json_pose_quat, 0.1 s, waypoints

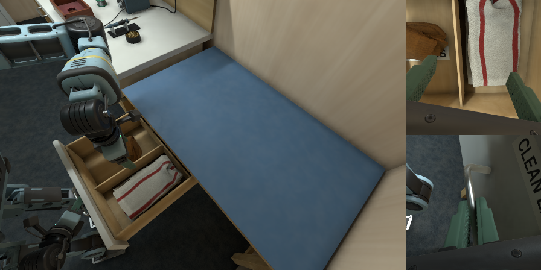R 165 -11 720, 18 81 -55, 74 26 62, 10. L 390 25 895, 13 5 -99, 7 -100 -4, 88. Base. Camera 487 -289 1426, 24 47 -85, 93 -37 6
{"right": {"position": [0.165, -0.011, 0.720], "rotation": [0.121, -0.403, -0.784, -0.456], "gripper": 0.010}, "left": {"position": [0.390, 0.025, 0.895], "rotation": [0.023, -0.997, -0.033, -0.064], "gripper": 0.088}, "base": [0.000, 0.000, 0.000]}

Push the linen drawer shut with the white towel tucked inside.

{"right": {"position": [0.198, 0.003, 0.721], "rotation": [0.124, -0.406, -0.781, -0.458], "gripper": 0.000}, "left": {"position": [0.376, 0.074, 0.904], "rotation": [0.021, -0.997, -0.032, -0.063]}}
